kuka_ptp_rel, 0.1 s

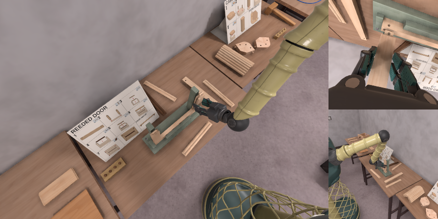R joints 122 41 9 130 10 67 -31, 654 -404 182, 74 -31 -60, 40 92 1, 44. Torso joints 775. Base. Camera 654 -15 952, 20 -34 -92, -90 -44 -3

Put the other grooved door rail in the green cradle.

PTP_REL {A1 -0.05, A2 0.01, A3 0.06, A4 -0.01, A5 0.02, A6 0.03, A7 -0.03}
GRIP(34.6)
